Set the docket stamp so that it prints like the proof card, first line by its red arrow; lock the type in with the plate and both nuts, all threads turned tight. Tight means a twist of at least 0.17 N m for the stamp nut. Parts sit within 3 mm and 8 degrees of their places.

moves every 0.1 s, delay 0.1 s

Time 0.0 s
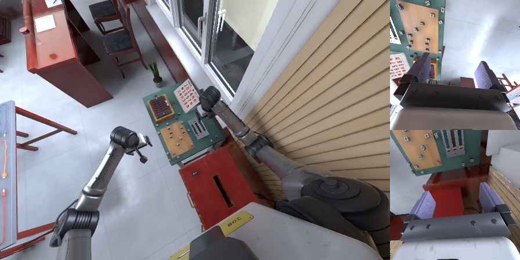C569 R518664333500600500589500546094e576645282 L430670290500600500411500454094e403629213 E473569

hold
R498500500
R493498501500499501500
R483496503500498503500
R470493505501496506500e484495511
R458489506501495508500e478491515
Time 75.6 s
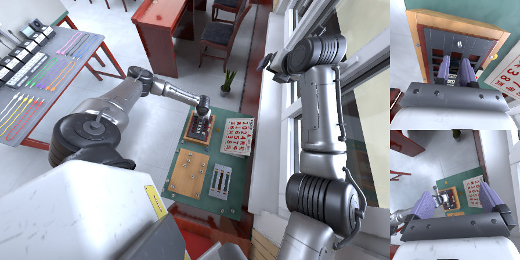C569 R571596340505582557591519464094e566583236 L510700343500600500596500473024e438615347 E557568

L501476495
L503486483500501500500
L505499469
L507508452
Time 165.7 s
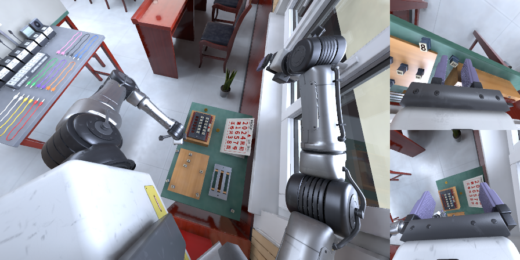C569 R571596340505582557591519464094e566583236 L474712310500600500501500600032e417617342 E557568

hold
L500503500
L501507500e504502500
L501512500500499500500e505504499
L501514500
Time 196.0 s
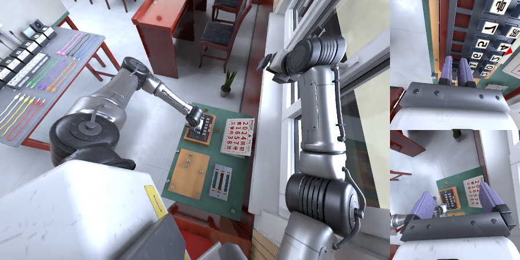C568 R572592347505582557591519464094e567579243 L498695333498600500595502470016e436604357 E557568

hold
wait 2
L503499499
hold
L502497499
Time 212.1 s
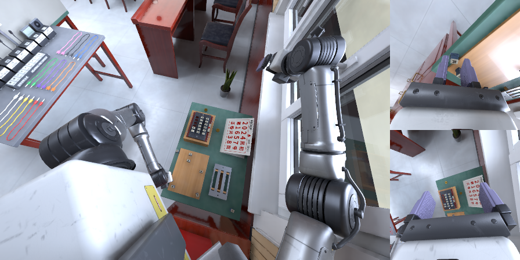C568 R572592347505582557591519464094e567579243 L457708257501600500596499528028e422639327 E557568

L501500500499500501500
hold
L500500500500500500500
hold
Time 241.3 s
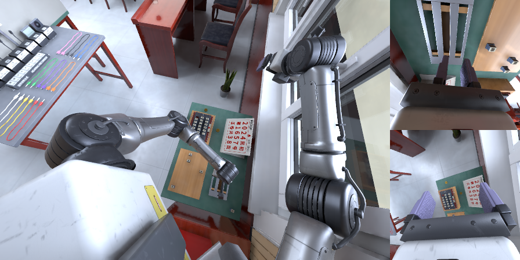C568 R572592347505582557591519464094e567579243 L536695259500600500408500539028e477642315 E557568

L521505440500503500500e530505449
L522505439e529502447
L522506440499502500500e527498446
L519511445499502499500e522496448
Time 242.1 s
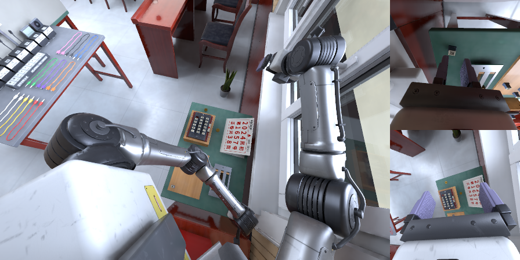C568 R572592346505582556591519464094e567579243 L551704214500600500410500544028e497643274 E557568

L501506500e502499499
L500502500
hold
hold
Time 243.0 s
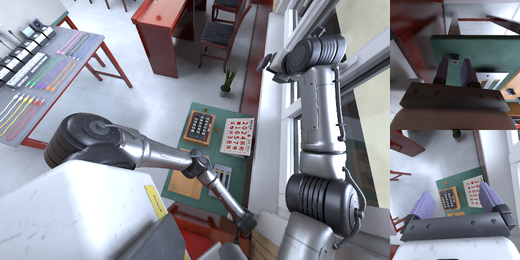C568 R572591346505582557591519464094e567579243 L551709213500600500410500544028e499641271 E557568

L500513500e506495498
L500509500e505496499
Le503498500
hold
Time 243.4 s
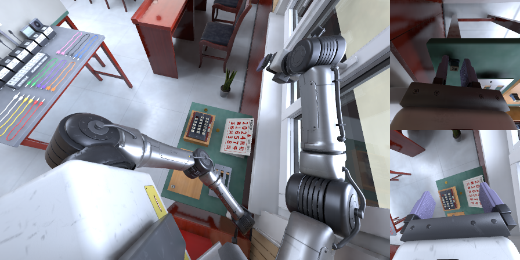C568 R572592346505582557591519464094e567579243 L552714213500600500411500545028e501639271 E557568

hold
L500500500500500500479
hold
hold
hold
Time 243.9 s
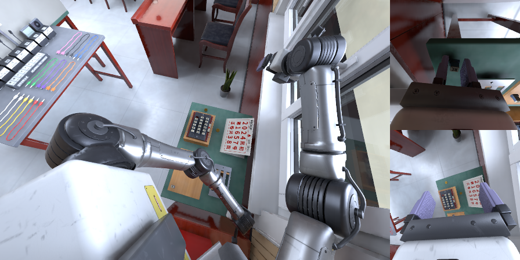C568 R572591347505582557591519464094e567579243 L552714213500600500411500545028e502639271 E557568

hold
hold
hold
hold
L499494500
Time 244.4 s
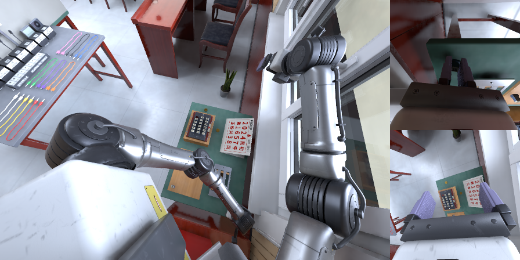C568 R572591347505582557591519464094e567579243 L552714213500600500411500545016e502639271 E557568

L499487502500501500500
L497486511500506500500
L493488522500512500500
L488490537500521500500e498495546
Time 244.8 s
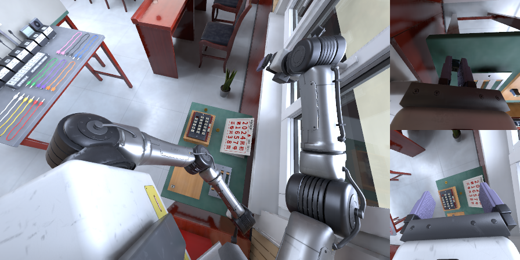C568 R572591346505582557591519464094e567579243 L551710216500600500413500550016e502639275 E557568

L484490549500528500500e496491558
L482489558500533500500e494486564
L480489560500535501500e491482564
L479489560501536501500e490477562
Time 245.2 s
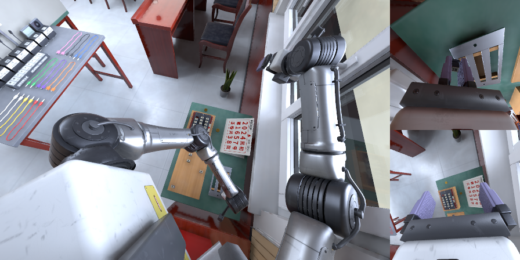C568 R572592347505582557591519464094e567579243 L544705236501600499440501580016e500636297 E557568

L479489561501536500500e488474559
L480489561500536500500e486470556
L480489561500536501500e484468553
L480488561500536501500e482466550
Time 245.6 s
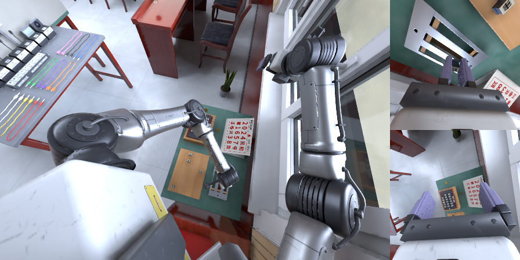C568 R572592347505582557591519464094e567579243 L536701261501600500487500599016e495626322 E557568

L480488560500535501500e480464546
L480488561500535500500e478462542
L480489561500535500500
L479489560500535500500
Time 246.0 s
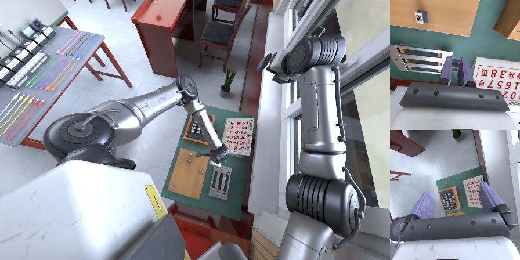C568 R572591347505582557591519464094e567579243 L528696286501600500537500593016e487611341 E557568

L480488560500536500500
L480488560501536500500e473462527
L480488560501536500500e468468523
L480488560500535500500e461475520
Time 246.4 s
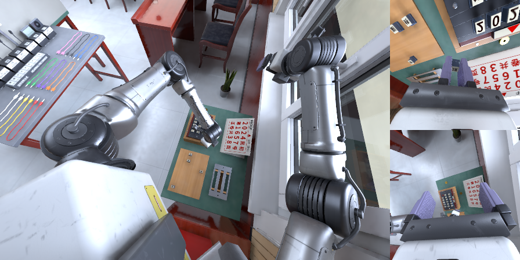C568 R572591347505582557591519464094e567579243 L519691311501600500578500563016e475595355 E557568

L479489560500535501500e453482517
L480489560500536500500e457483513
L480489559501536500500e459487509
L481488558501535500500e464486507
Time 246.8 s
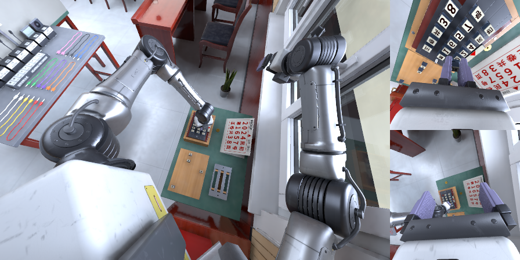C568 R572591346505582557591519464094e567579243 L511686336500600499599500517016e458587362 E557568

L481490553500532500500
L486496541500525500500
L491505528500517500500
L497518514501509500500
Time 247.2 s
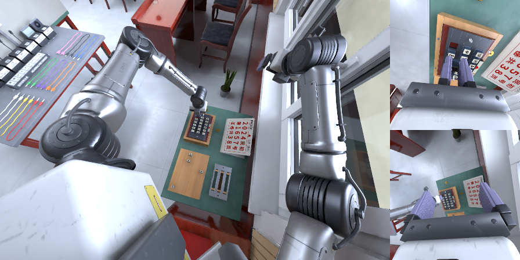C569 R571596340505582557591519464094e566583236 L503687348500600500598500478016e444586357 E557568

L499527505
L500526500500501500500
L500519499
L500509500
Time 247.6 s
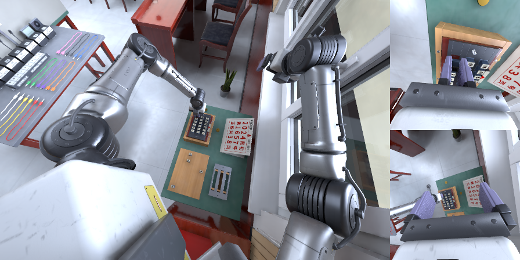C569 R571596340505582557591519464094e566583236 L503697351500600500596500473016e447590356 E557568

hold
hold
L500500500
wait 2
L501500500497500499500
L502501500493500497500
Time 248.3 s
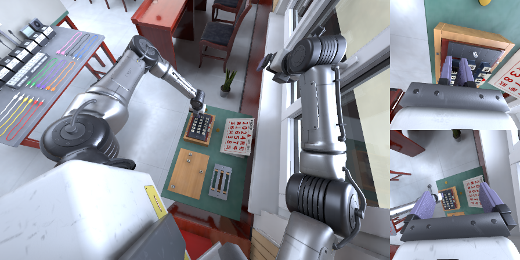C569 R571596340505582557591519464094e566583236 L503698351500600500596500473016e448592355 E557568

L502502501492500496500
L500504500495500498500
L499503501
L499502503
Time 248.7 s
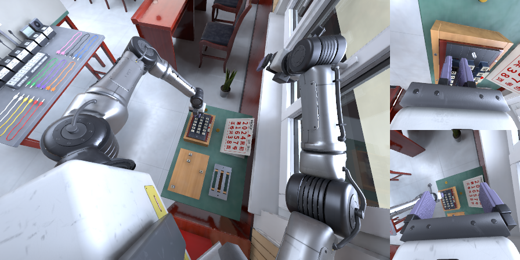C569 R571596340505582557591519464094e566583236 L503699351504600491596494473016e446593355 E557568

L498501504501500500500
L498501502504500501500
L499501501507500503500
L500502500507500503500
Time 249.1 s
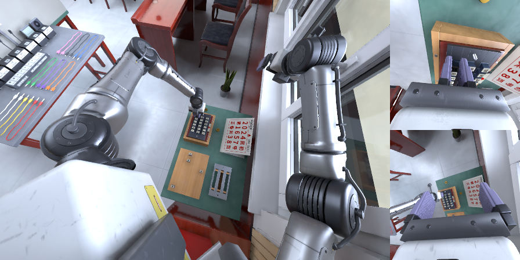C569 R571596340505582557591519464094e566583236 L503700351504600492596494473016e446593355 E557568

L501503500506500502500e503506498
L500503500
L500503500
hold
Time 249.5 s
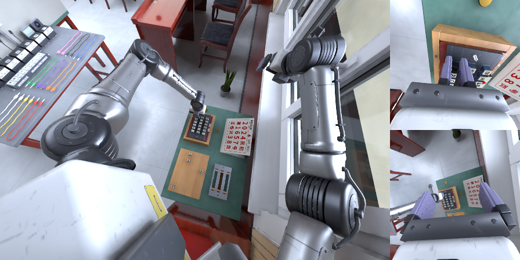C568 R572592346505582557591519464094e567579243 L504697358500600500596500472016e449590362 E557568

hold
L500501500500500500510
L500500500500500500508
hold
hold
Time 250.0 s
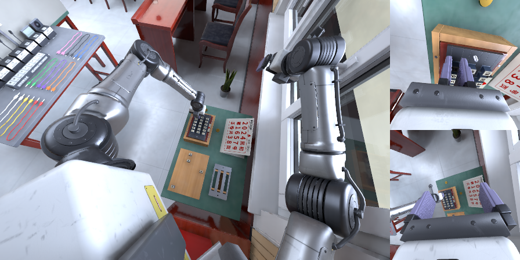C568 R572592347505582557591519464094e567579243 L504697358500600500596500472017e449591362 E557568

hold
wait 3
L500494499
L501487496500500500492
L503479487
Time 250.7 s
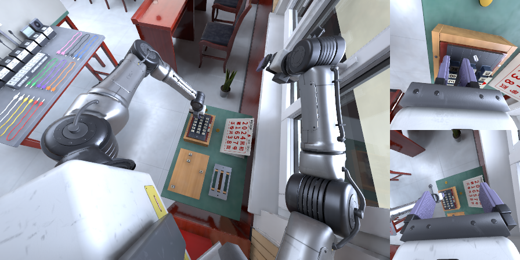C568 R572592346505582557591519464094e567579243 L504696358500600500596500472024e449590362 E557568

L506478475
L510487460
L512498449
L513505441e526512495
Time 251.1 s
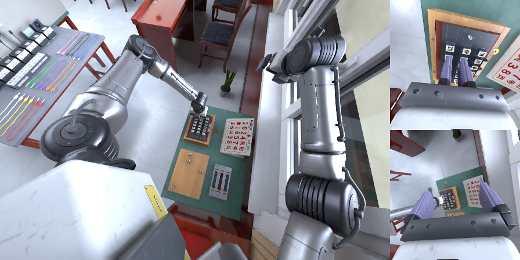C568 R572592347505582557591519464094e567579243 L506689348501600501596500472016e448587363 E557568

L513506440
L513506440
L513507440
L514507439
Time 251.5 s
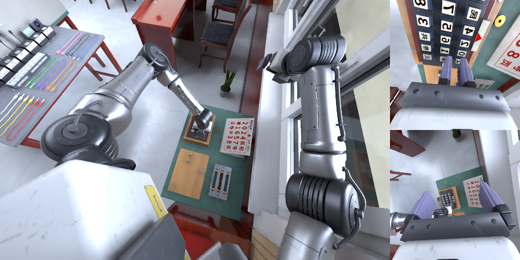C568 R572591347505582557591519464094e567579243 L512691324500600500596500472016e459593360 E557568

L514507439
L514507440e538523477
L513507440
L513507440
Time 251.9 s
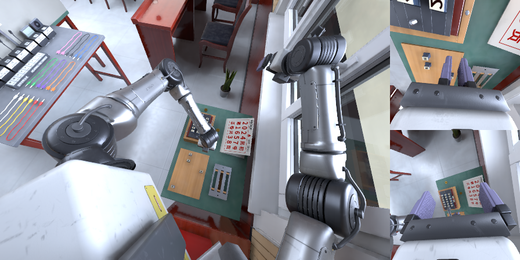C568 R572591347505582557591519464094e567579243 L517694299500600500596500472016e473603352 E557568

L513507440
L513508441
L513511443
L510518451
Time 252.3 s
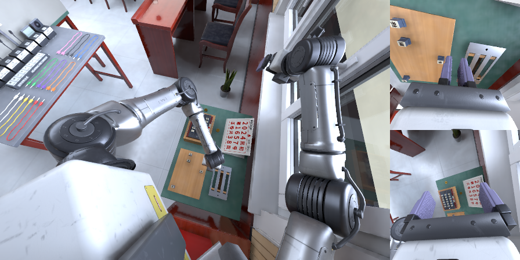C568 R572592347505582557591519464094e567579243 L522697274500600500596500472016e488614338 E557568

L508523463
L504522479e510515478
L502516491
L501508498
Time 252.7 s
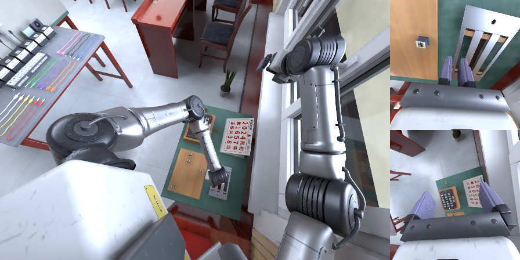C568 R572592346505582556591519464094e567579243 L526705258500600500596500472016e495623325 E557568

hold
hold
hold
hold
L500502501
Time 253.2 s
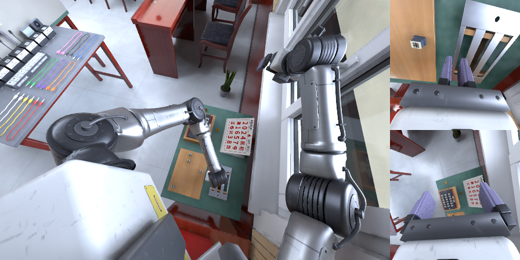C569 R571596340505582557591519464094e566583236 L525711250500600500596500473016e494628317 E557568

L501505500
L501509500500499500500
L502512499
L501511500
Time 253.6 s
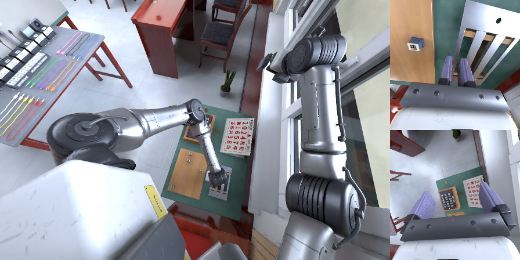C569 R571596340505582557591519464094e566583236 L526714251500600500596500473016e494629316 E557568

L501508500
L501506500
L500506499
L500505499
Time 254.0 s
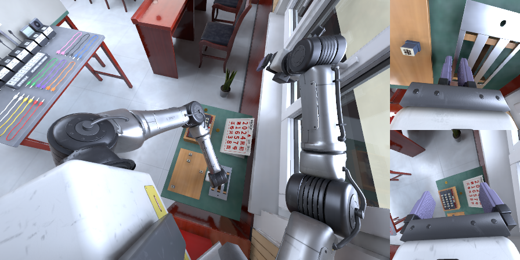C569 R571596340505582557591519464094e566583236 L526717251500600500596500473016e494631314 E557568

L500504500
hold
hold
L500500500500500500484
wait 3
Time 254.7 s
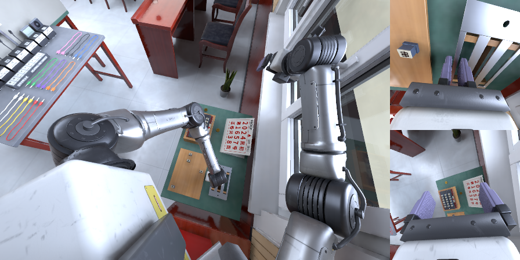C569 R571596340505582557591519464094e566583236 L526719251500600500596500473016e494632313 E557568

hold
hold
hold
hold
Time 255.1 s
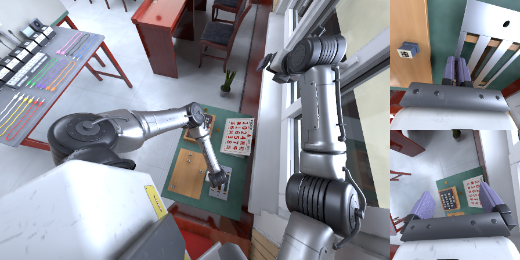C569 R571596340505582557591519464094e566583236 L526719251500600500596500473008e494632313 E557568

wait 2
L500492500
L499483501
L499468504
L497459510500500501500
L492461525500500502500
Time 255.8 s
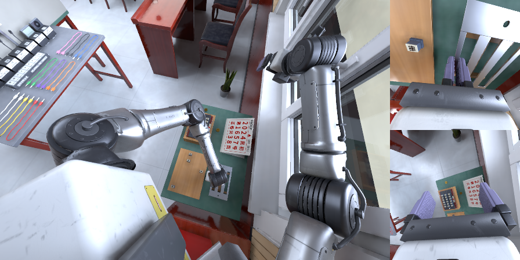C569 R571596340505582557591519464094e566583236 L526712251500600500596500473008e494629317 E557568

L487471539500500502500e485472536
L481481552501500503500
L479488559501500503500
L478492562501500504500
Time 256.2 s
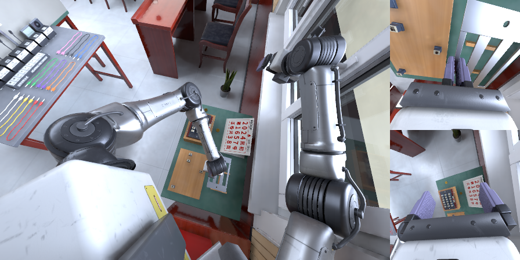C568 R572591347505582557591519464094e567579243 L522695272498600501596503473008e489613338 E557568

L478492563501500504500
L478491562501500503500
L478490562501500503500
L477491562501500503500e462471523
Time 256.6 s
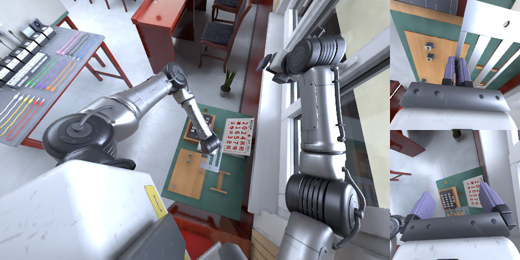C568 R572592346505582557591519464094e567579243 L513691298493600502596508473008e474603352 E557568

L478491563501500503500e464471519
L479491562501500503500
L479492561501500503500
L480497554501500503500
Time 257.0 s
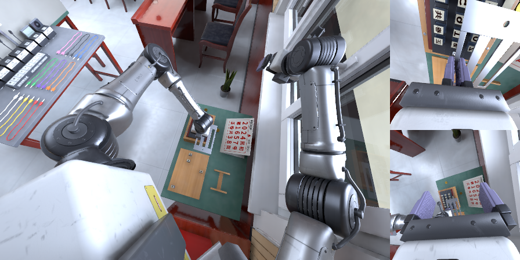C568 R572592347505582557591519464094e567579243 L504688324488599503595512473008e458591361 E557568

L484501546501500503500
L490504530
L495505516
L498503505
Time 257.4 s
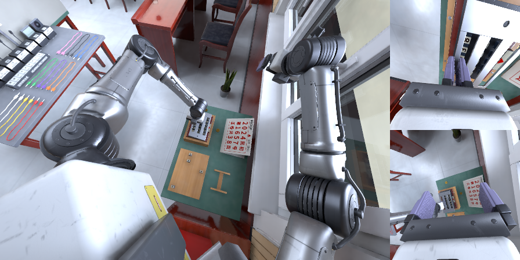C568 R572592347505582557591519464094e567579243 L497688343484599504595516473008e448587363 E557568

hold
hold
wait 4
L501501500
L503502500501500500500
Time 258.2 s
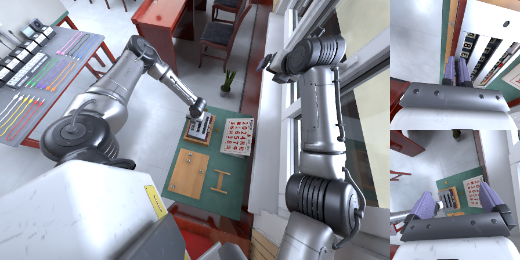C568 R572592347505582557591519464094e567579243 L496688344484599504595516473008e448587363 E557568

L503503499
L502504499
L500505500
L500505501
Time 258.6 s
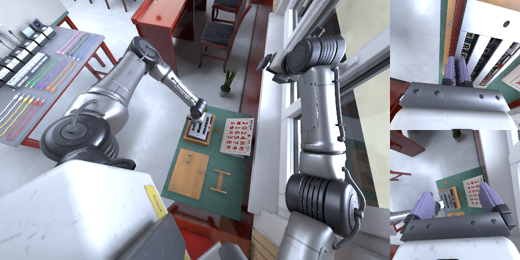C568 R572592347505582557591519464094e567579243 L497690344484599505595517473008e449588363 E557568

L500503501
L499502501
L498501500
L498502500
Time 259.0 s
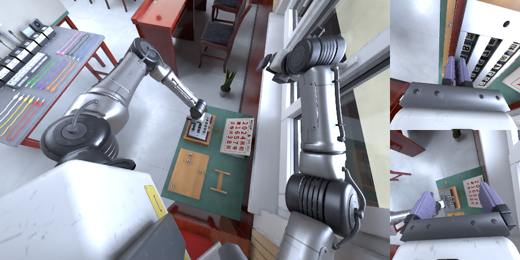C568 R572592347505582557591519464094e567579243 L497692344484599505595517473008e450589362 E557568

L500502500
L501501500
L501501500
L501501500
